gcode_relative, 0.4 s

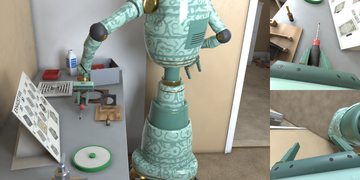R 12 -276 799, -29 -20 -94, -1 98 -21, 110. L 110 616 826, -53 46 -71, 66 75 0, 32. Base. Camera -1140 1448 1579, 65 -64 -41, -69 -72 2

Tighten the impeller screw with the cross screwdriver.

T2 G91 G1 X0.0 Y0.4 Z-13.1 A0.0 B0.0 C0.0 S14.7
